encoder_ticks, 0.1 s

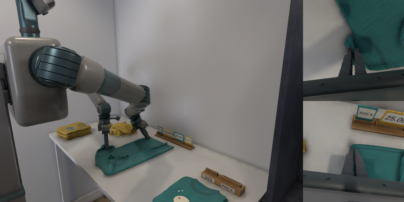R joints 69 -11 -112 53 -131 57 -94, 722 145 18, 50 0 -86, 1 -100 0, 4. L joints 77 40 -123 118 -122 60 -116, 433 210 14, 0 0 -100, -45 -89 0, 7. Torso joints 840. Base. Camera -114 -859 582, 64 73 -22, 75 -66 -2
2834,1920,771,2645,559,2698,982,4,2920,2498,644,3388,654,2732,724,7,840,0,0,2048

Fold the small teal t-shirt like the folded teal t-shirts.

2833,1923,773,2643,565,2693,976,4,2918,2492,644,3383,660,2733,723,5,840,0,0,2048
